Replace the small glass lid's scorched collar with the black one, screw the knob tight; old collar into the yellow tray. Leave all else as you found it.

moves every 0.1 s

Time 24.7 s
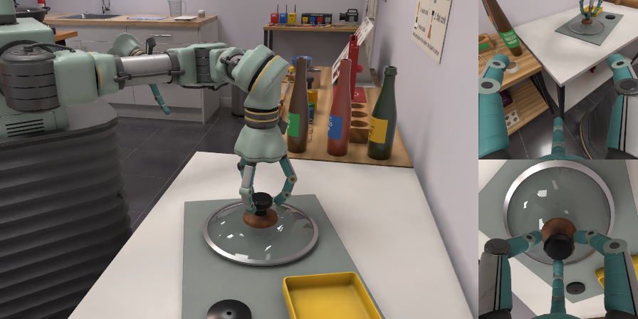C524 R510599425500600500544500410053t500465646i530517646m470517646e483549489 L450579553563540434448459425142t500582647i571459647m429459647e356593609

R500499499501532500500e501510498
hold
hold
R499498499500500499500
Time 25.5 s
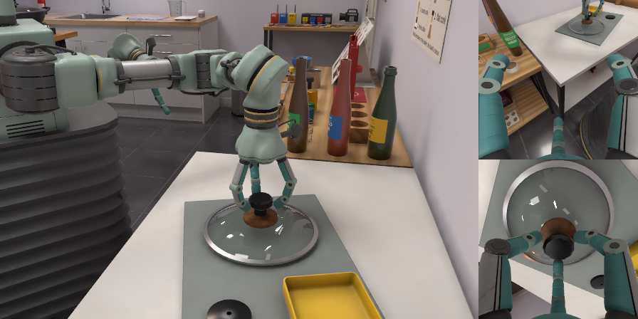C524 R510599425501600500517500401053t500465646i530517646m470517646e483551488 L450579553563540434448459425142t500582647i571459647m429459647e357594609

R500499500500489500500t500505500m503498500
R500499500500480500500t500505500i496498500m503498500
R500499500500462500500i497498500m503498500
R499500500500446501500i497498500m503498500
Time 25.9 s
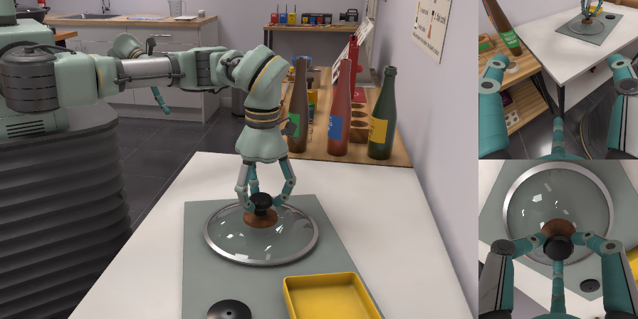C524 R510599425500600500538500408042t500472647i525515646m474515646e483548488 L450579553563540434448458425142t500582647i571459647m429459647e357594609

R499500499500435500500t500503499i497498499m504499499
R499500499500432500500t500508497i491494496m510496496e498472502
R500499499500431500500t500512495i485490493m516492493
R500499499500430500500t500512495i485490493m516492493
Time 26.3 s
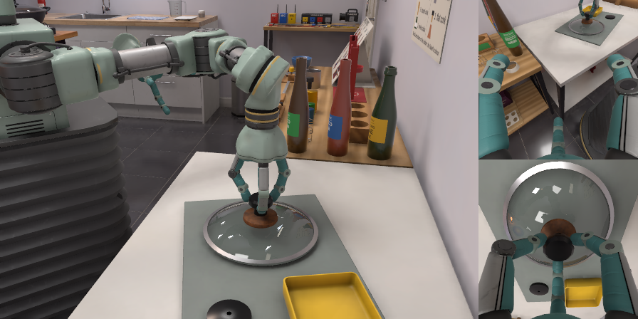C524 R510599425500600500593500463040t500473646i524514646m475514646e483539489 L450579553563540434448458425142t500582647i571459647m429459647e356593609

R500499499500430500500m516492494e498471497
R500499499500431500500i486491494
R500498499500431500500m515493494
R500499500500431500500e497471494
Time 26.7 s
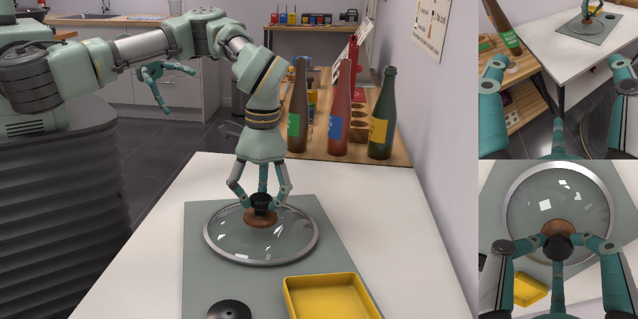C524 R510599425500600500589500545039t500473646i524513646m475513646e482528487 L450579553563540434448458425142t500582647i571459647m429459647e356593609

R500499500500430500500
R500499500500430500500
R500499499500431500500e497471489
R500499500500431500500
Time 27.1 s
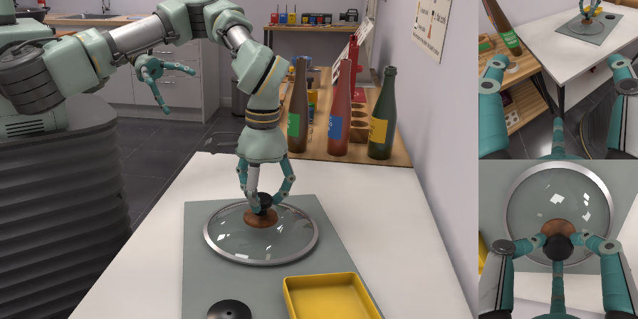C524 R510599425500600500526500597039t500473646i524513646m476513645e481518484 L450579553563540434448459425142t500582647i571459647m429459647e356593609

R500499500500431500500
R499499500500430500500e496471484
R499499500500430500500
R499499500500431500500
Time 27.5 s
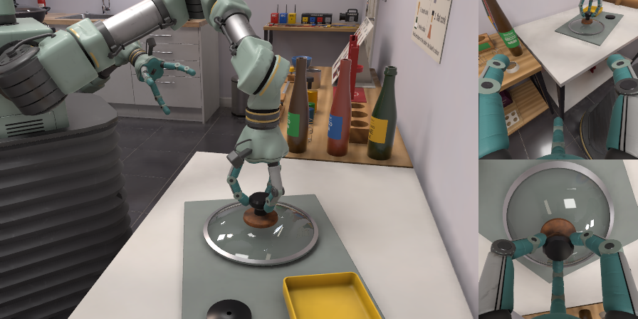C524 R510599425500600500445500584039t500473646i524513646m476513645e480507478 L450579553563540434448459425142t500582647i571459647m429459647e356593609

R499499499500431500500e495471476
R499499499500431500500
R499499500500430500500
R499499500500431500500
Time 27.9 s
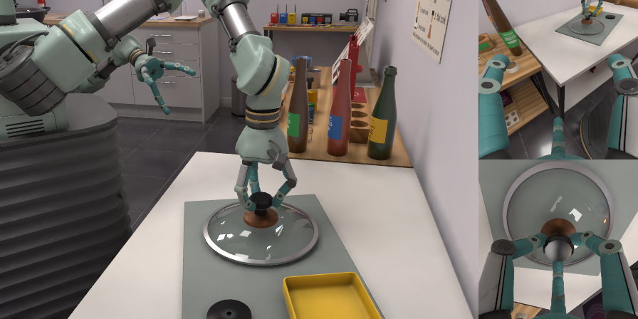C524 R510599425500600500403500525039t500473646i524513646m476514645e478496469 L450579553563540434448458425142t500582647i571459647m429459647e356593609

R499499500500431500500e495475465
R499499499500432500500
R499499499500439500500
R499499499500450500500
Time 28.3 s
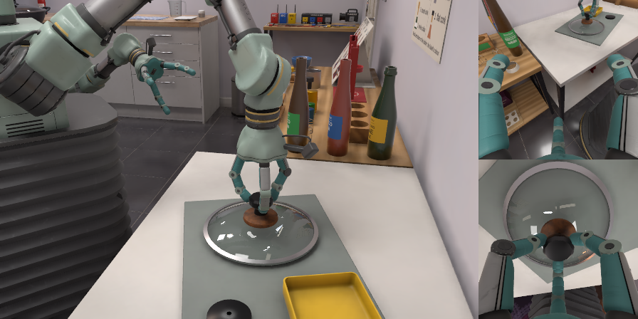C524 R510599425500600500422500438039t500473646i524513646m476514645e475487457 L450579553563540434448459425142t500582647i571459647m429459647e356593609

R499499499500469500500
R499499499500485500500
hold
hold
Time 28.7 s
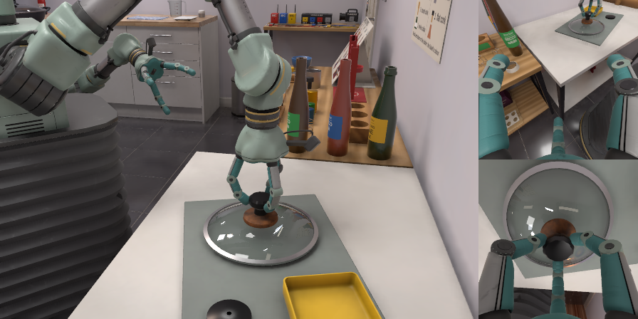C524 R510599425500600500442500418039t500473646i524513646m476514645e475485452 L450579553563540434448458425142t500582647i571459647m429459647e356593609

Rt500512496i485492494
R499499499500501500500t500509497i488494496m511494496
R499498499500505500500t500503499i496498499m504498499
R499498499500510500500t500499500i501500500m499500500
R499498499500522500500t500498500i502501500m498501500
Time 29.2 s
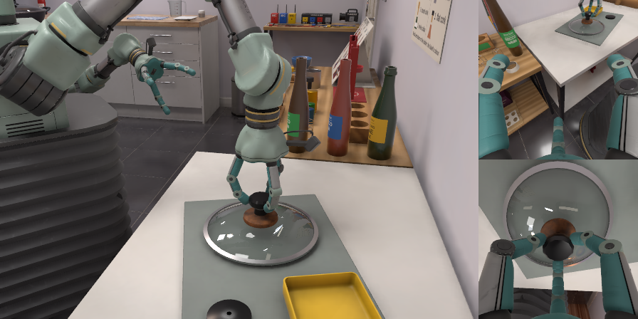C524 R510599425500600500440500420041t500472646i525513646m475514646e475485453 L450579553563540434448458425142t500582647i571459647m429459647e356593609

R499499500500533500500t500497500i502502500m497502500
R499499500500550500500t500497500i503502500m497502500
R499499500500562500500m498501500
R499499500500570500500t500498500i502502500
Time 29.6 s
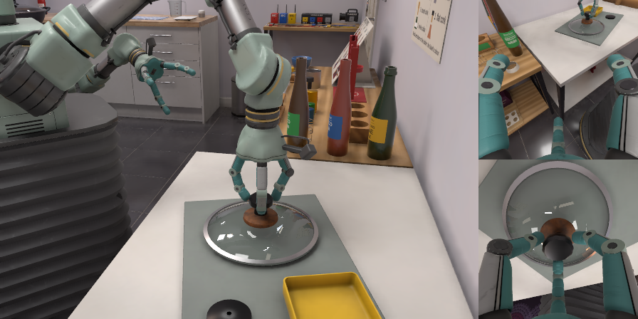C524 R510599425500600500411500454048t500468646i528515646m472516646e476490462 L450579553563540434448459425142t500582647i571459647m429459647e356593609

R500499500500572499500t500498500i502502500m499501500
R500499500500573499500t500498500
R499499499500573499500e506533531
R499499499500573500500m499501500
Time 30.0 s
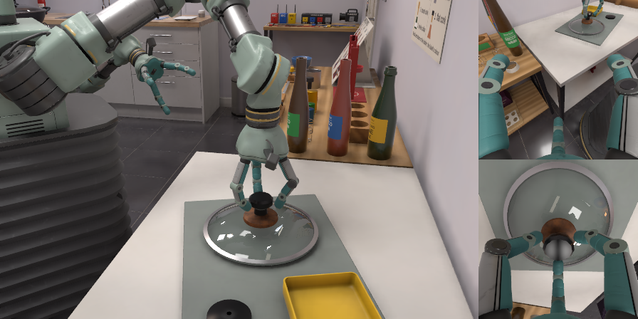C524 R511599425500600500408500539052t500466646i530517646m471517646e478501474 L450579553563540434448458425142t500582647i571459647m429459647e356593609

R499499499500573500500
R499499500500573500500e505534522
R499499500500573500500
R499499500500573500500
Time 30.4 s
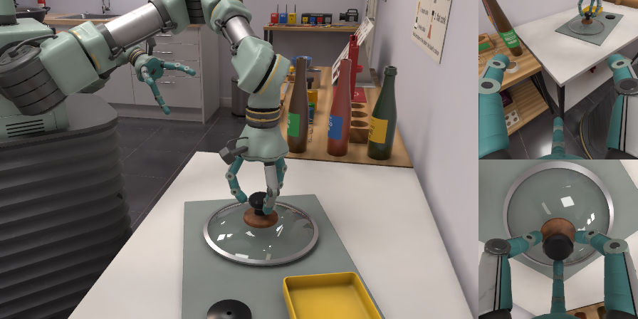C524 R510599425500600499472500596053t500466646i530517646m470517646e480512482 L450579553563540434448458425142t500582647i571459647m429459647e356593609

R499499499500573499500e504532514
R499499499500573499500
R499499499500573499500
R499499499501573500500
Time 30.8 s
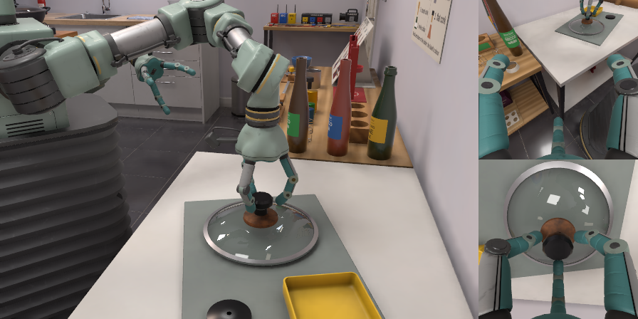C524 R510598425500600500565500576053t500465646i530517646m470517646e481523487 L450579553563540434448459425142t500582647i571459647m429459647e356593609

R499499499501573500500e504532505
R499499499500574500500
R499499499500574500500
R499499499500573500500e502533503
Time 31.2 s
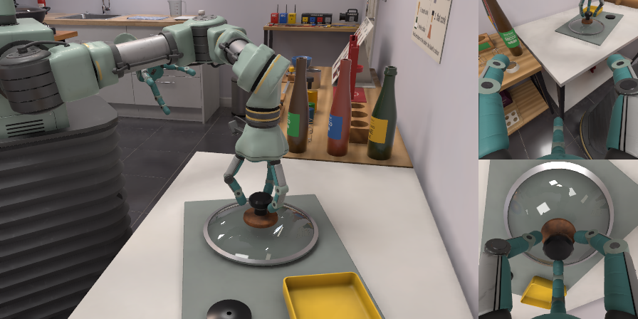C524 R510598425499600500600501496053t500465646i530517646m470517646e482535489 L450579553563540434448458425142t500582647i571459647m429459647e356593609

R500499499500573499500
R499500499500573499500
R499500499500572499500e501532499
R499499499500563500500
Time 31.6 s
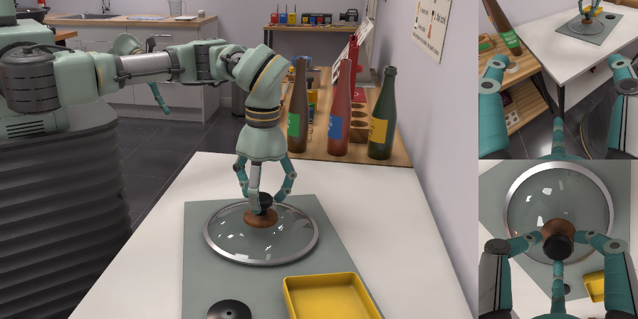C524 R510599425500600500560500420053t500465646i530517646m470517646e483547489 L450579553563540434448458425142t500582647i571459647m429459647e357594609

R500499499500552500500
R499499499500532500500
hold
hold
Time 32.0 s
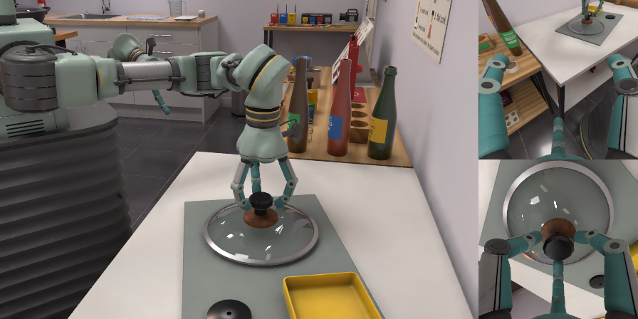C524 R510598425500600500517500401053t500465646i530517646m470517646e483552488 L450579553563540434448458425142t500582647i571459647m429459647e356593609

hold
R500499500500498500500t500503500i497498500m502499500
R500499500500496500500t500504500i496498500m503498500
R500499500501489500500t500504500
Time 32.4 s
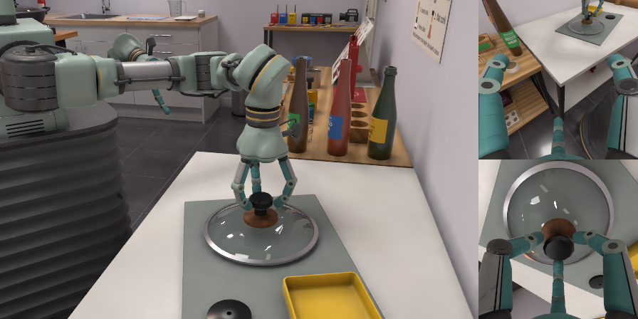C524 R511598425500600500518500402049t500468646i528516646m471517646e483552488 L450579553563540434448458425142t500582647i571459647m429459647e356593609

R500499499501480500500t500504500i496498500m503498500
R499500499501462500500t500504500i496498500m503498500
R499500499500446500500e499478504
R499500499500435500500t500499500i500499500m500501500
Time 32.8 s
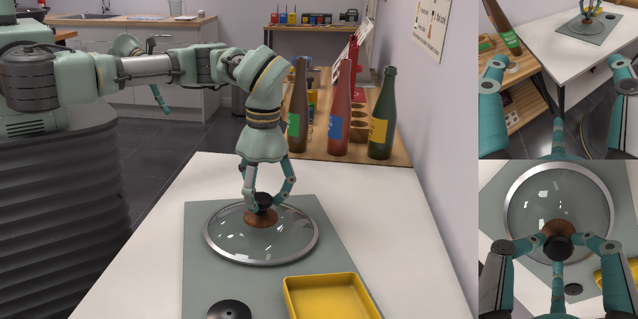C524 R511599425500600500554501416042t500472646i525515647m474515646e483547488 L450579553563540434448458425142t500582647i571459647m429459647e356593609

R500499499500432500500t500504498i494495497m506497498
R499499499500431500500t500510497i488492495m513494496e498473501
R499499499500431500500t500513495i484490493m516492494
R499499499500430500500e497469499
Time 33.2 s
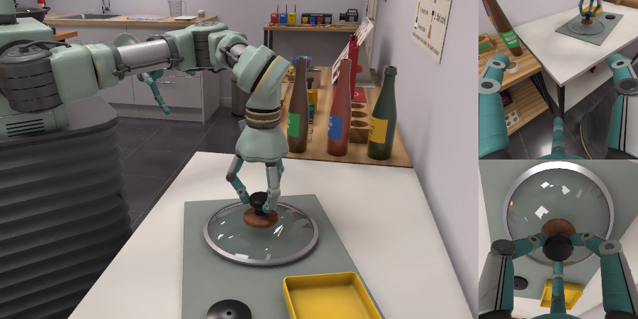C524 R510599425500600500600500494040t500473646i523514646m475514646e483537489 L450579553563540434448459425142t500582647i571459647m429459647e356593609

R500499499500430500500
R500498499500430500500
R500498499500431500500
R500499499500431500500e497470492
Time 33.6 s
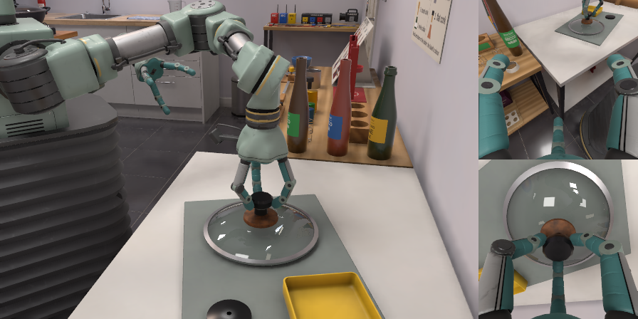C524 R510599425500600500571500571039t500472646i523514646m475514646e482526487 L450579553563540434448458425142t500582647i571459647m429459647e356593609

R500499499500431500500
R500498500500431500500
R500499500500431500500
R500499500500430500500e496471486
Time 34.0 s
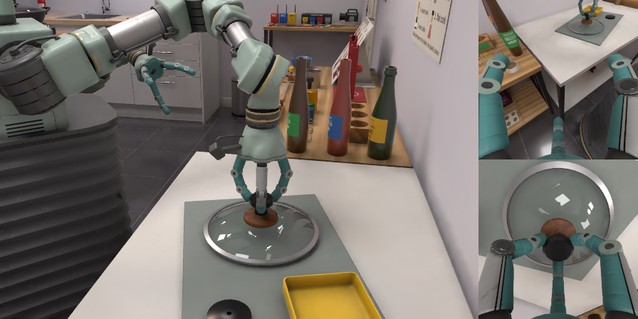C524 R511599425500600500495500600039t500472646i524514646m476514646e481516483 L450579553563540434448459425142t500582647i571459647m429459647e356593609

R499499499500430500500
R499499499500430500500
R499499500500431500500e496471480
R499499500500431501500
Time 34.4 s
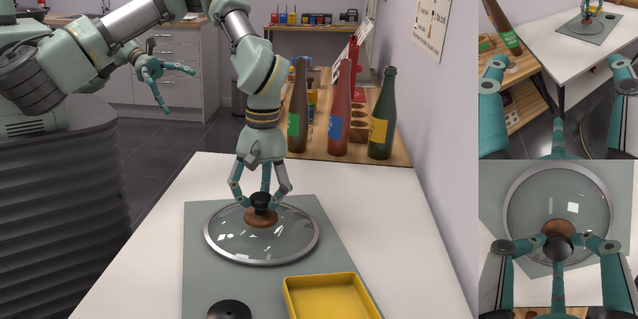C524 R511599425500600500422500562039t500472646i524514646m476514646e479505477 L450579553563540434448458425142t500582647i571459647m429459647e356593609

R499499500500431500500
R499499500500431500500e495472471
R499499500500431500500
R499499500500431500500
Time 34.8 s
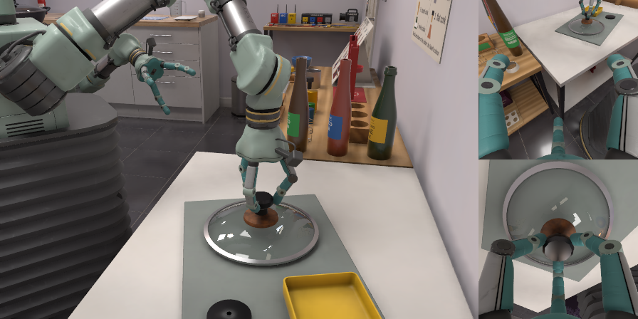C524 R511599425500600500401500484039t500473646i524514646m476514646e477494467 L450579553563540434448458425142t500582647i571459647m429459647e356593609

R499499500500432500500i486490494m513491494
R499499500500439500500
R499499500500449500500
R499499500500468500500
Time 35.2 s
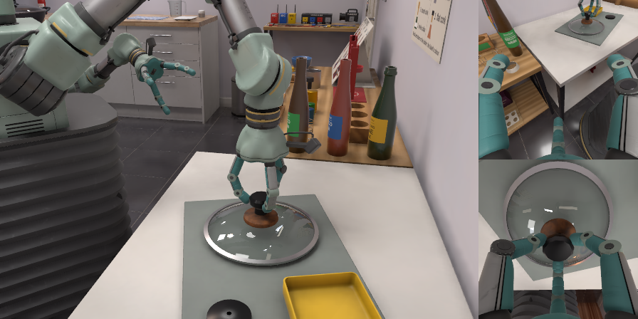C524 R511599425500600500436500423039t500473646i524514646m476514645e475487455 L450579553563540434448459425142t500582647i571459647m429459647e356593609

hold
hold
hold
R499498499500505500500t500509497i489493496m510494496
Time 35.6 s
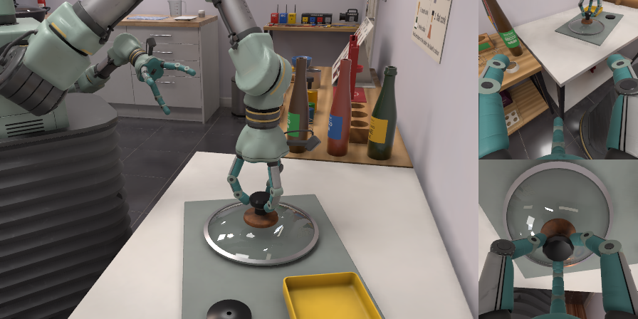C524 R511599425500600500442500418039t500473646i524514646m476514645e475486453 L450579553563540434448458425142t500582647i571459647m429459647e356593609

R499498499500511500500t500503499i496497499m504498499
R499498500500522500500t500499500i500501500m499500500
R499498500500533500500t500498500i501501500m498501500
R499498499500549500500t500497500i502502500m497501500
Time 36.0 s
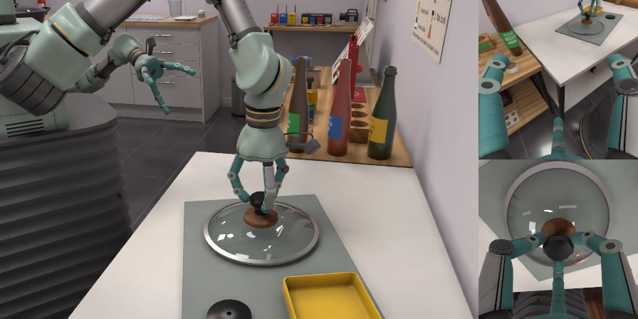C524 R511598425500600500421500438044t500470646i526514646m474515646e475487457 L450579553563540434448459425142t500582647i571459647m429459647e356593609

R499499499500562500500t500497500i502502500m497501500
R499499499500570499500i502502500
R499499500500573499500t500498500i502502500
R499499500500573499500t500498500i502501500m498501500
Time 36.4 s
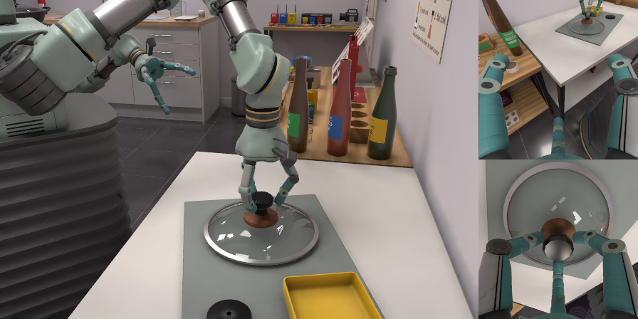C524 R511598425500600500402500517050t500467646i528516646m472516646e477496469 L450579553563540434448458425142t500582647i571459647m429459647e356593609

R499499500500573500500i502501500e506533530
R499499499500573500500t500499500
R499499499500573500500
R499499499500573500500t500499500
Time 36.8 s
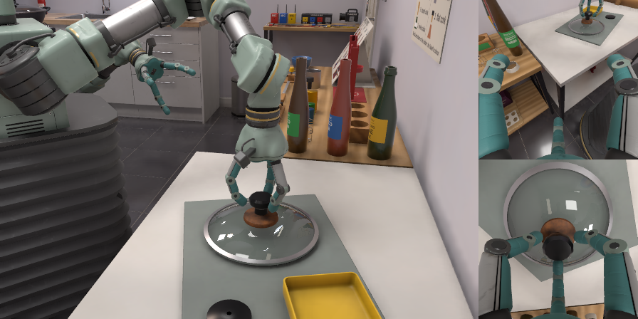C524 R510598425500600500451500587053t500466646i530517646m470517646e479507479 L450579553563540434448458425142t500582647i571459647m429459647e356593609

R499499500500573500500m499501501e505534518
R500499500500573500500
R500499499500573499500
R499499499500573499500e504533511
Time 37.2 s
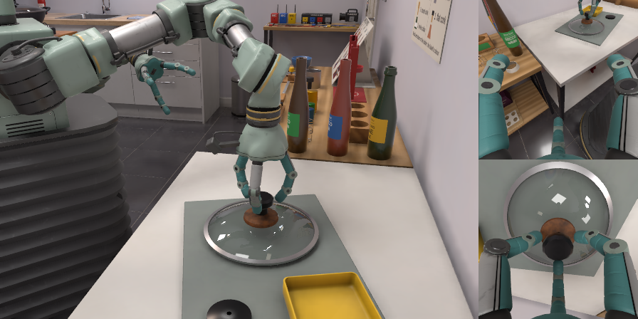C524 R511598425500600500537500593054t500465646i530517646m469518647e481519485 L450579553563540434448459425142t500582647i571459647m429459647e356593609

R499499499500573499500
R499499499501573500500
R499500499500573500500e503533507
R499500499500573500500
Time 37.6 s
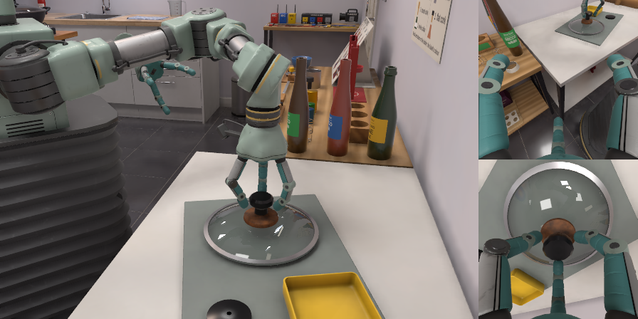C524 R511598425500600500595500530054t500465646i530517646m469518647e482530488 L450579553563540434448459425142t500582647i571459647m429459647e356593609

R499499499500574500500
R499499499500574499500
R499499499500573499500e502531500
R499499499500573499500
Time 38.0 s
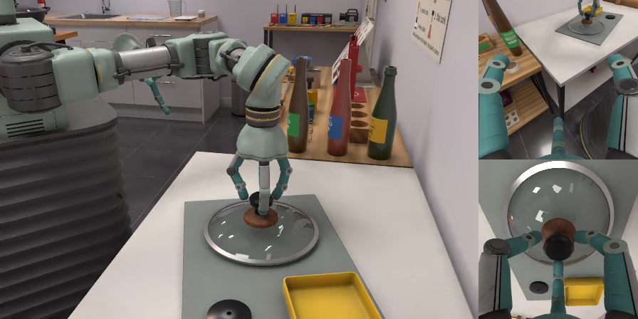C524 R511598425500600500589500454054t500465646i530517646m469518647e483542489 L450579553563540434448459425142t500582647i571459647m429459647e356593609

R499499499501572499500
R499499499500564500500
R500499499500552500500
R500499499500532500500
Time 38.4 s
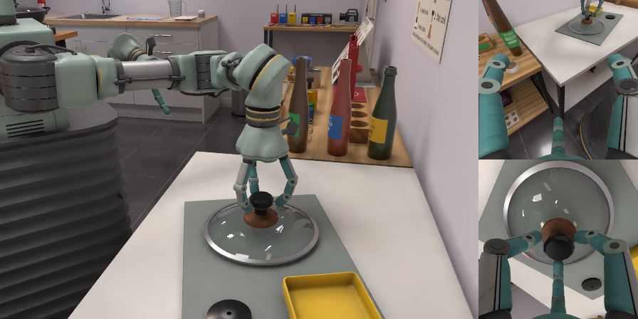C524 R511598425500600500529500404054t500465646i530517646m469518647e483551488 L450579553563540434448458425142t500582647i571459647m429459647e356593609

hold
hold
hold
R499499500500498500500t500503501i497498500m504498500
R499499500500495500500t500504501i496498500m505497500
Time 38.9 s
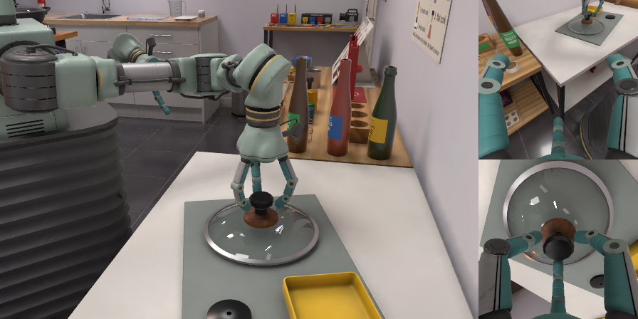C524 R511598425500600500517500401053t500466646i530517646m470518647e483553488 L450579553563540434448459425142t500582647i571459647m429459647e356593609

R499499500500489500500t500504500i496498500m505497500
R499499499500480500500t500506500i496498500m505497500e499488503
R499499499500463500500t500502500i499499500m502499500
R500500500501446500500t500504499i495497498m506497498
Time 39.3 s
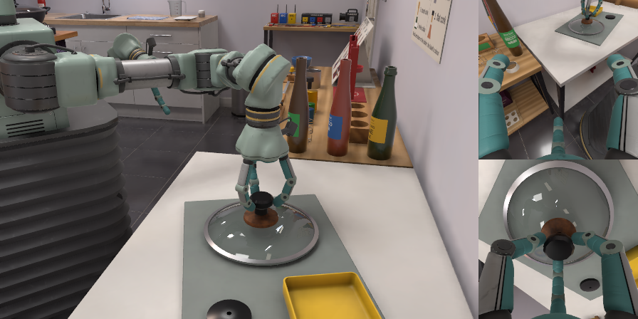C524 R511598425500600500538500407043t500471647i526516647m474514647e483549488 L450579553563540434448458425142t500582647i571459647m429459647e356593609

R499500500501435500500t500508497i489493496m512494495
R500499500500431500500t500513495i484490493m517491492
R500499500500431500500e498472501
R500498500500430500500t500511496
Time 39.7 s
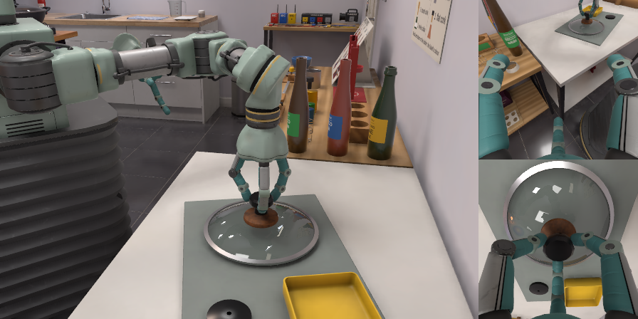C524 R511599425500600500593500463039t500473646i524515646m475513646e483540489 L450579553563540434448459425142t500582647i571459647m429459647e356593609

R500498500500430500500i486491494
R499498500500430500500e497470497
R499498500500431500500m516493493
R499498500500431500500
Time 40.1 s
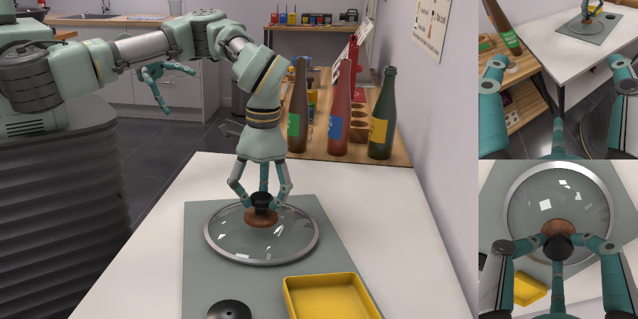C524 R511599425500600500589500545039t500473646i524515646m475513646e482529488 L450579553563540434448458425142t500582647i571459647m429459647e356593609

R499498499500431500500e497471493
R499498499500430500500
R499498499500430500500
R499498500500430500500e496470488
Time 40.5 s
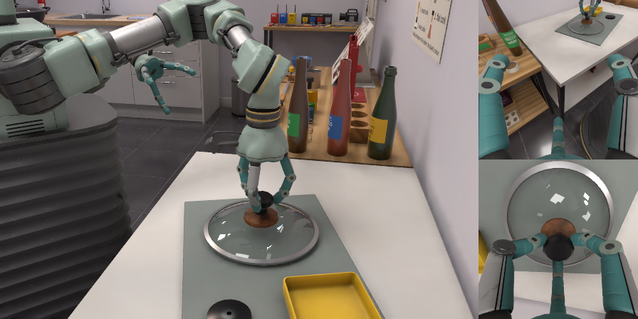C524 R511599425500600500536500593039t500473646i524514646m476513646e481519485 L450579553563540434448458425142t500582647i571459647m429459647e356593609

R499498500500431500500
R499499500500431500500
R499499499500431500500e496471483
R499499499500431500500
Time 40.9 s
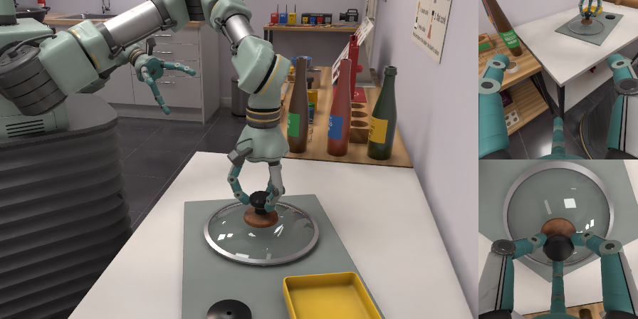C524 R511599425500600500445500584039t500473646i524514646m476513646e480508479 L450579553563540434448458425142t500582647i571459647m429459647e356593609

R499498499500431500500
R499499499500431500500e495471475
R499499499500431500500
R499499499500430500500
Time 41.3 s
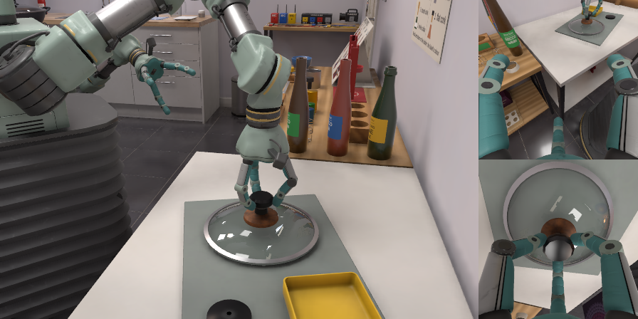C524 R511599425500600500401500515039t500473646i524514646m476513646e478497470 L450579553563540434448458425142t500582647i571459647m429459647e356593609

R499499499500430500500
R499499499500432500500
R499499499500440500500
R499498499500450500500
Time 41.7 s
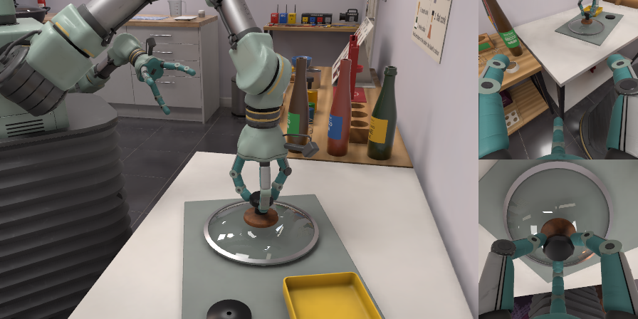C524 R511598425500600500417500445039t500473646i524514646m476513646e476488459 L450579553563540434448458425142t500582647i571459647m429459647e356593609

R499496499500468500500
R499493499
R499489499
R499487499
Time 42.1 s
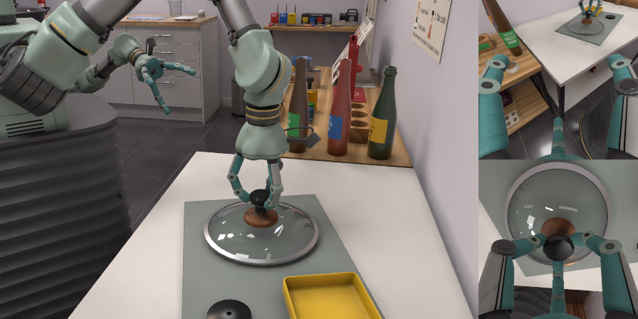C524 R511597425500600500442500418039t500473646i524514646m476514646e474485454 L450579553563540434448459425142t500582647i571459647m429459647e356593609

R499487500
R499489500
hold
hold
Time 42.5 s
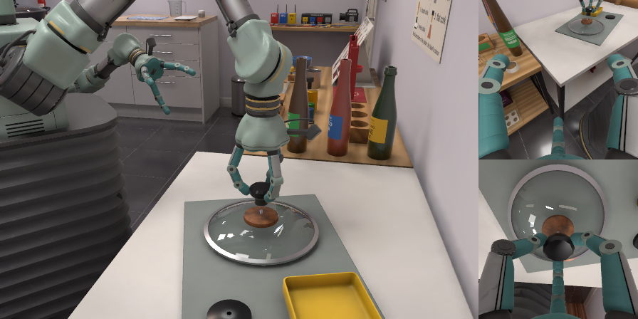C524 R511593425500600500442500419039t500473646i525514646m476514646e472483455 L450579553563540434448459425142t500582647i571459647m429459647e356593609

hold
R505499506
R512499513
R522500524
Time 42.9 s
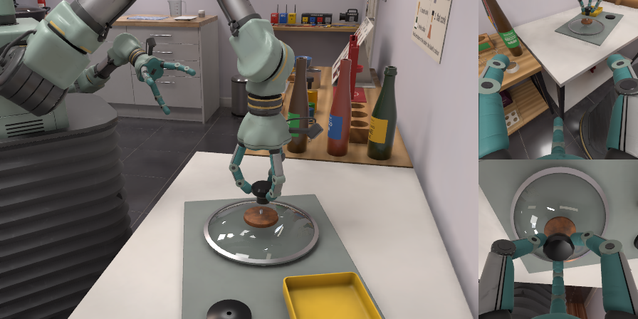C524 R512593427500600500442500419039t500473646i525514646m476514646e472484457 L450579553563540434448459425142t500582647i571459647m429459647e356593609

R529500532
R535501537e510528537
R537500539m514492494e511538545
R538502540i484493493e511545547
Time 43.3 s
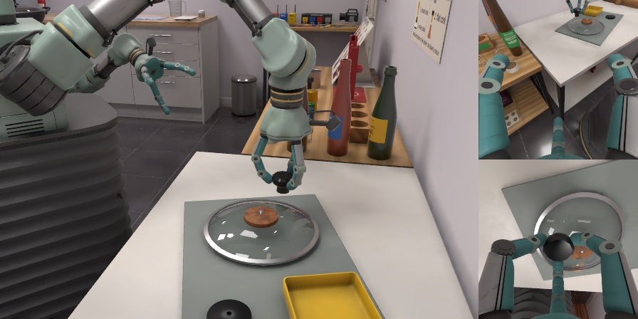C524 R522594437500600500442500419039t500473646i525514646m476514646e475492468 L450579553563540434448459425142t500582647i571459647m429459647e356593609

R537505540e511544537
R531517534e512545528
R523529526e514544519
R513536514e513540512
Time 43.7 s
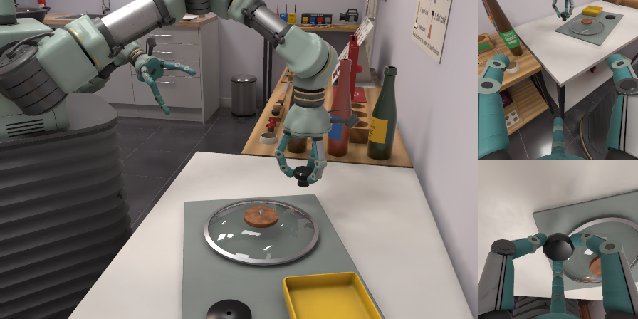C524 R535599452500600500442500419039t500473646i524514646m476513646e479508480 L450579553563540434448458425142t500582647i571459647m429459647e356593609

R506534506
R501525500
R499516499
R499507499
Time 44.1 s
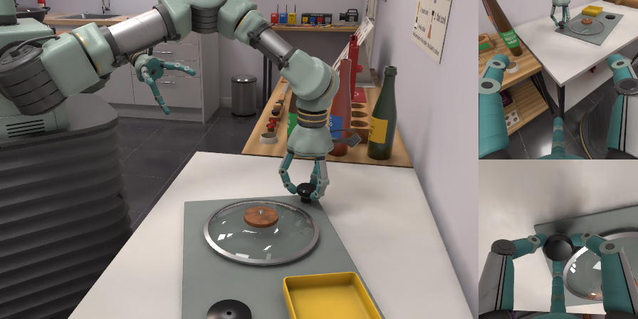C524 R537609453500600500442500419039t500473646i524515646m476513646e482516481 L450579553563540434448458425142t500582647i571459647m429459647e356593609

hold
Rt500512495i485492494m515493494
hold
hold
